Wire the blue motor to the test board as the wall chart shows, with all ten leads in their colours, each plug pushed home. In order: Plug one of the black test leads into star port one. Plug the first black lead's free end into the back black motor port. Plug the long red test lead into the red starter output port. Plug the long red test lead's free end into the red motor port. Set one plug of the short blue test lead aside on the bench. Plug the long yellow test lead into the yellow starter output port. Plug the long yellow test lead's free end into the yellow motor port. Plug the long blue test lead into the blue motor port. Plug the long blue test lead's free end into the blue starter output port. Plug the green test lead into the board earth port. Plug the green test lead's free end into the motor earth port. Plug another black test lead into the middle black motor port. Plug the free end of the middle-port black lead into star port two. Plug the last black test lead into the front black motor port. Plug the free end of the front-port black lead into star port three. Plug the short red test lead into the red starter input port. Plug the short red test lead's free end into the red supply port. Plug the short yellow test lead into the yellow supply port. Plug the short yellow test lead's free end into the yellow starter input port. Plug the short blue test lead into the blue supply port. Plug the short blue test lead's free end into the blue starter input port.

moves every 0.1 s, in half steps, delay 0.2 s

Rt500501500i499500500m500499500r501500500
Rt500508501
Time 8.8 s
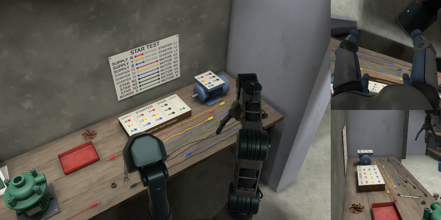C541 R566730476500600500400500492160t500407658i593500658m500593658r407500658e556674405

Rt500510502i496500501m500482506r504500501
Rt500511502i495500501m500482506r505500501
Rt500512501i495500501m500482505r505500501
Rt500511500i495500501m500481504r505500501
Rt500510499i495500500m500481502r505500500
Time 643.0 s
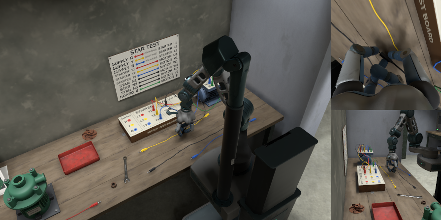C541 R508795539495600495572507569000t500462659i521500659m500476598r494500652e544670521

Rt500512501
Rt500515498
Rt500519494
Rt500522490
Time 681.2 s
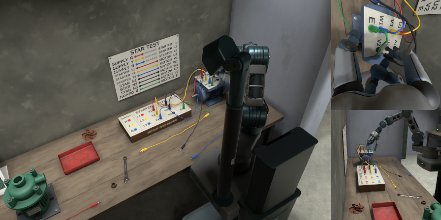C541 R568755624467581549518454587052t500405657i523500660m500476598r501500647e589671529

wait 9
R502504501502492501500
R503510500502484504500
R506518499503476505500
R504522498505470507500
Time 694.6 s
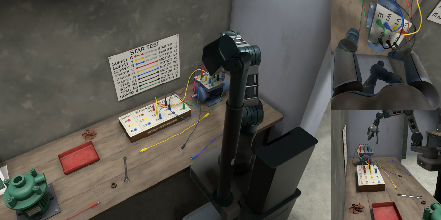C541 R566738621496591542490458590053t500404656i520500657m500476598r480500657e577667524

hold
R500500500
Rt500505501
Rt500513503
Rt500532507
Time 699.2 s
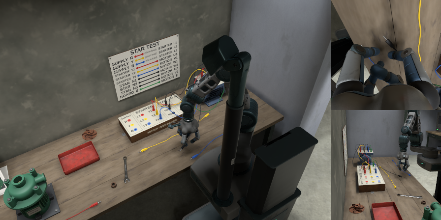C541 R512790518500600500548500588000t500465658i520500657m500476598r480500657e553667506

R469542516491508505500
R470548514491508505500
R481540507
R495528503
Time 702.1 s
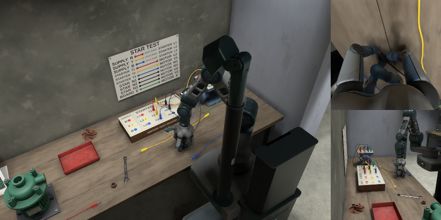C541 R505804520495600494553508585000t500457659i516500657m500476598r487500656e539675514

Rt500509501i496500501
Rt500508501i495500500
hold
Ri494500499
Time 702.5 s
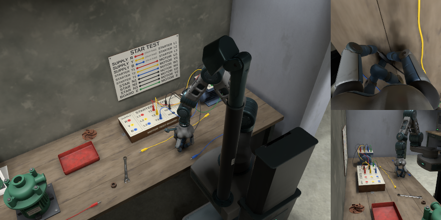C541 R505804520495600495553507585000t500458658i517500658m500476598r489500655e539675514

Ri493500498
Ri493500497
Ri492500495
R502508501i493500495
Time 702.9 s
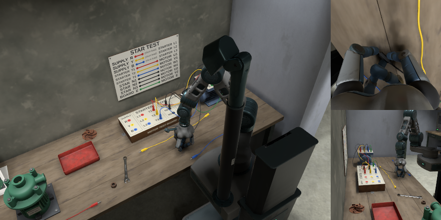C541 R505804520495600495553506585000t500462658i516500659m500476598r490500654e539675513

R502494501497500497500t500501500i492500495
R502476501497500497500i490500495
R499460502497500497500i486500494
R500460500
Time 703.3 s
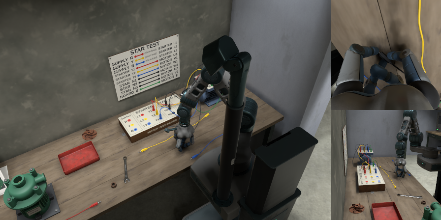C541 R505804520496600495553507585000t500462658i519500658m500476598r492500653e540675514

R500476500i486500494
Ri485500493
hold
R499500502
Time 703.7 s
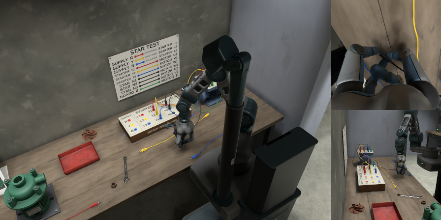C541 R505796520497600493553507585000t500463658i519500659m500476598r493500652e545671512

Rt500511500i495500498r512500493
Rt500510503i492500497r514500490
Rt500510503i488500495r514500490
Rt500510502i484500493
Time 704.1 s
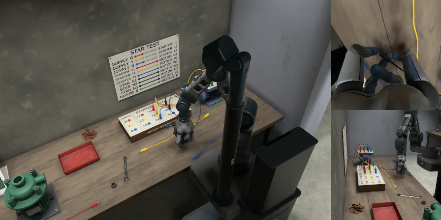C541 R505796521497600493553507585000t500465658i520500659m500476598r494500652e545671512

Rt500512500
Rt500518496
Rt500525490
hold
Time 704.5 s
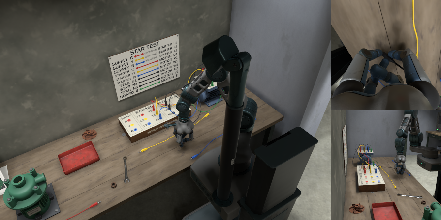C541 R505796521497600493553507585000t500476662i522500660m500476598r500500648e545671512

Rt500497498
hold
hold
hold
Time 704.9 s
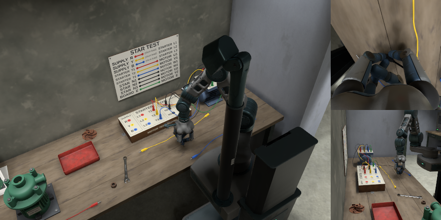C541 R505796521497600493553507585000t500487659i523500660m500476598r500500647e545671512

hold
hold
R500482500502496501500
R499462502505494504500
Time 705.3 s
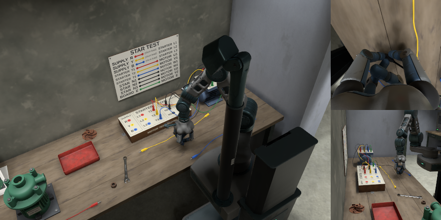C541 R505796521497600493553507585000t500484657i523500660m500476598r500500647e545671512

R488436508506492505500
R475414518508492506500
R464404527510490506500
R461402535512490507500
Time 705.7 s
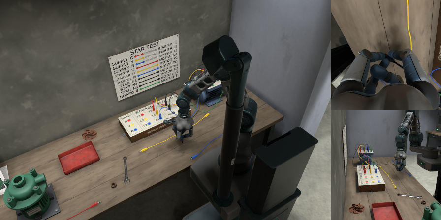C541 R503786522494600496548506587000t500484657i523500660m500476598r500500647e551668510

R457406542510490506500
R456410549510490506500
R454416558510488506500
R453422565513488506500
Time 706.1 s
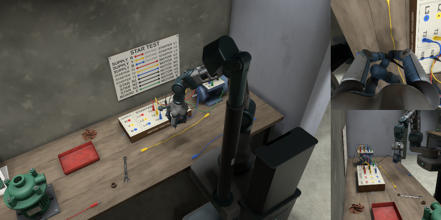C541 R495766530489599504542502591000t500484657i523500660m500476598r500500647e560664506

R453430572513490506500
R453434578512490505500
R453436581512490505500
R455438582513490506500
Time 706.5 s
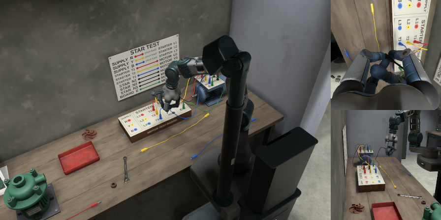C541 R485749544483598511534495594000t500484657i523500660m500476598r500500647e559663507

R458442585515490507500e471514525
R468454588516488508500
R503490586518486507500
R535530576519486508500
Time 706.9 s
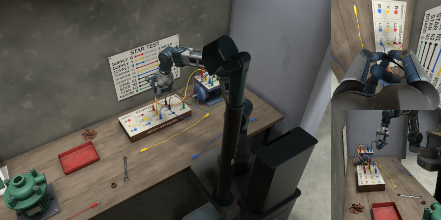C541 R475736562478596518527488596000t500484657i523500660m500476598r500500647e552665512

R560560553518488507500
R572576532515490507500
R572586513515490507500
R568592500516490506500
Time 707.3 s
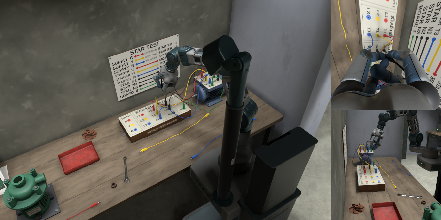C541 R483744577472592527518477596000t500484657i523500660m500476598r500500647e555667516

R562594484515490504500
R556596474512490505500
R542590475512490505500
R528576482513492503500
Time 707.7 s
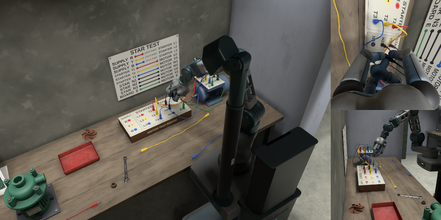C541 R497763577466588534512468594000t500484657i523500660m500476598r500500647e563666514

R515554489512494502500
R507532495506496502500
R503514497
R501506498500498500500
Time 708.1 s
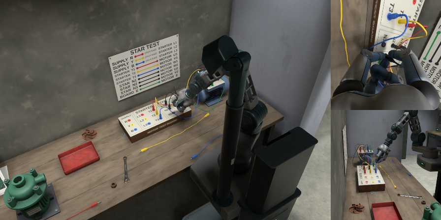C541 R502777574462584540508460591000t500484657i523500660m500476598r500500647e562669515

R498500499
hold
hold
hold
hold
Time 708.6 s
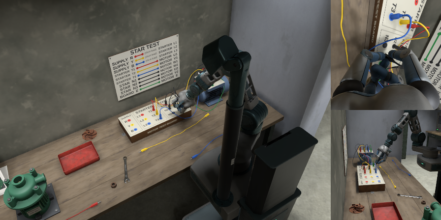C541 R502778574462583540507460591000t500484657i523500660m500476598r500500647e562669516

hold
hold
hold
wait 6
R490504502
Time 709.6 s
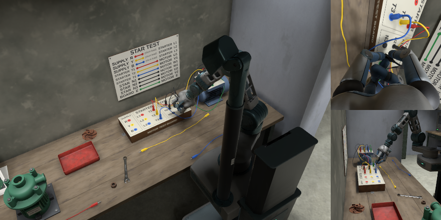C541 R502778574462583540507460591000t500484657i523500660m500476598r500500647e562669516

R479510503500500503500
R469518503499500504500e478518513
R468520504499502504500
R479518506
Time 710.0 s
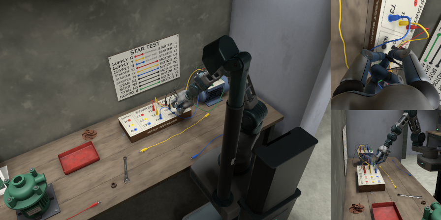C541 R499779574461583540507460591000t500484657i523500660m500476598r500500647e560670517

R489516507
R498512506
R502508504
R501508506
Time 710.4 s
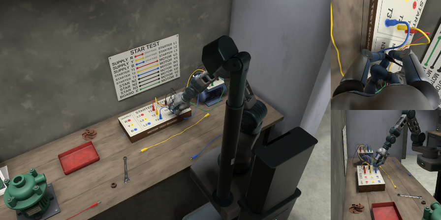C541 R495783575460583540509460591000t500484657i523500660m500476598r500500647e556673520

R501508506
R500508503
R500506500
R501504498
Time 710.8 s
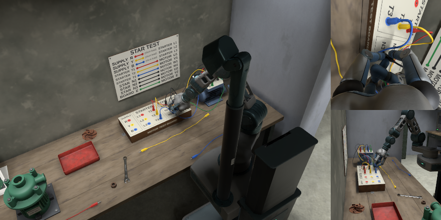C541 R495785576460582540509460591000t500484657i523500660m500476598r500500647e555674521

hold
hold
hold
R502502501500492500500
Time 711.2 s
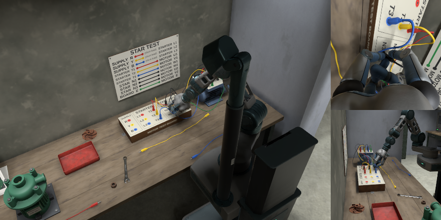C541 R495785576459582540509460591000t500484657i523500660m500476598r500500647e554674522

R500504503500484500500
R502502504500476500500
R502502504500474500500
R502504504500480500500
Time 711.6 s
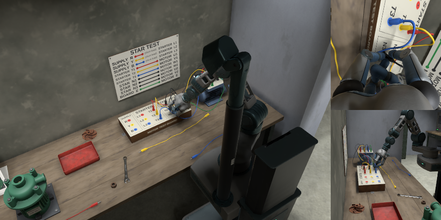C541 R495786576457582537504460592000t500484657i523500660m500476598r501500647e555675523

R500504503500488500500
R500504500500504500500
R500504497500520500500
R498504496500528500500
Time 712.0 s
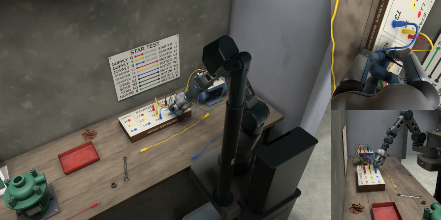C541 R495786577452582531491460591000t500484657i523500660m500476598r501500647e558676525

R498504496498530499500
R498506496498530499500
R498506496500528500500
R497506497501522498500
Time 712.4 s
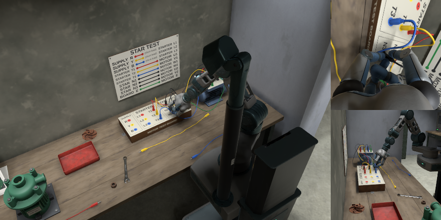C541 R495786576458582538507461592000t500484657i523500660m500476598r501500646e555675523

R498506499501516498500
R500504500500498500500
R502502501500482500500
R503502505500472500500
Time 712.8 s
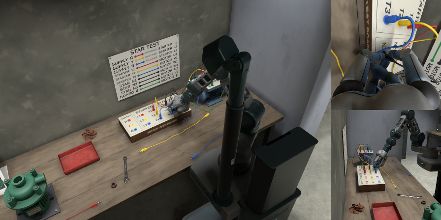C541 R495787576465582545521460589000t500484657i523500660m500476598r501500646e550675520

R501502506500468500500
R501502506500470500500
R502502504500478500500
R502502501500496500500
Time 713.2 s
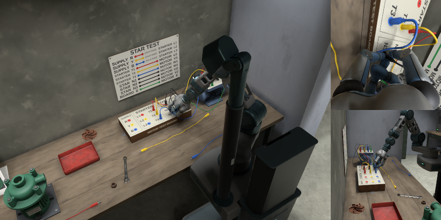C541 R495787576457582538505460592000t500484657i523500660m500476598r501500647e554675523

R500504497500512500500
R498504496498520499500
R498502499498520499500
R500502500500512500500
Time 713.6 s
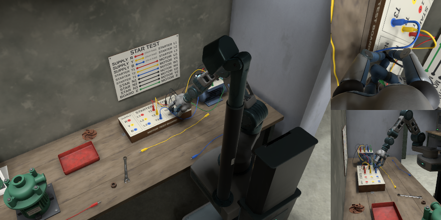C541 R495787576455582536500460592000t500484657i523500660m500476598r501500646e555675524

hold
R500502500
hold
Rt500496500i503500500r492500506
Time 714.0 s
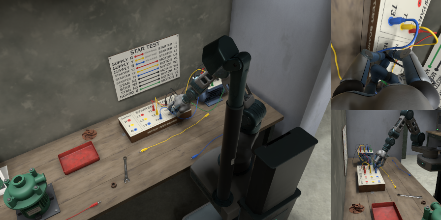C541 R495787576459582539508461592000t500484657i523500660m500476598r501500647e553675523

Ri505500500r488500505
Ri506500500r488500505
Rt500498500i503500500r489500503
Rt500496501i499500500r489500504
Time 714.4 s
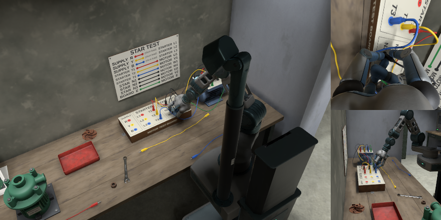C541 R495787576459582539508461592000t500482657i526500661m500476598r496500650e553675523

Rt500495502i497500500r488500504
Rt500495502
Rt500495503r495500501
Rt500495503i499500500
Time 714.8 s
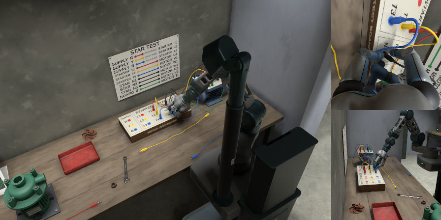C541 R495787576459582539508460591000t500480657i527500661m500476598r482500654e553675523

hold
Rt500495502
R498504499t500495501
hold
R498502499500502497500t500496500
R494494498500504484500
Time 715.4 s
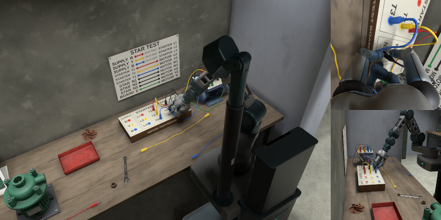C541 R495787576459582539509460591000t500480658i526500661m500476598r477500655e553675523

R488486498500506469500
R484480500501508462500t500500501
R486478501501510462500t500503500i501500498r501500501
R487476500502510463500i503500498e444510489
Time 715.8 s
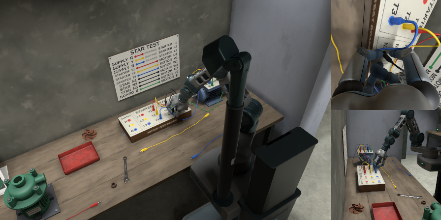C541 R494786576472587540505459591000t500476658i525500661m500476598r477500655e549674521

R487478500502508463500r501500501
R491486498502506476500i502500498r501500501
Ri501500499r500500501
hold
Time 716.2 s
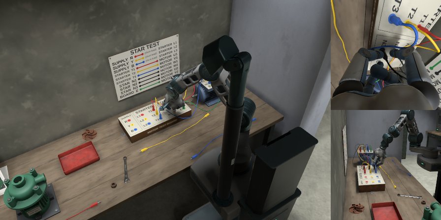C541 R492781576498591542499458591000t500479658i527500658m500476598r478500657e538675519

Ri501500500
Rt500501500
Ri497500500r505500500
R500500500i491500500r514500494
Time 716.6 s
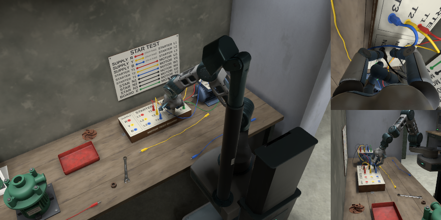C541 R492781576500591542500458591000t500479658i527500657m500476598r477500657e536675519

Ri484500493r516500492
Ri484500493r516500492
Ri484500492r514500492
Ri487500493r513500492
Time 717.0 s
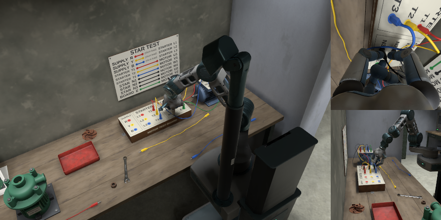C541 R492781576500591542500458591000t500480658i516500654m500476598r491500652e536675519

Ri487500493r513500492
Ri487500493
hold
Rr513500491
Ri486500492
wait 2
R500506500
R500514500
R500518500i485500491r514500491
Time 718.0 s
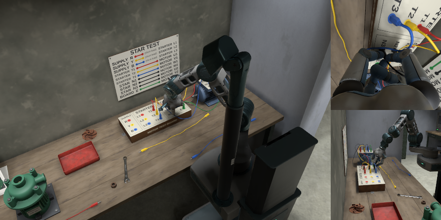C541 R492781576500591542500458591000t500480658i512500653m500476598r493500651e536675519

R501522498r514500490
R501528498i486500491
R501532498
R501534498
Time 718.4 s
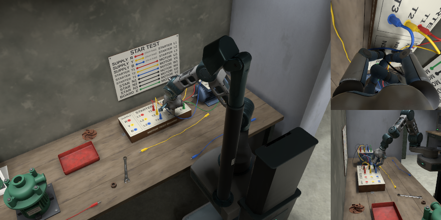C541 R492782576499590543500457590000t500480658i512500652m500476598r493500651e535676519

R501536498t500500499
R501532498
R500536500
hold
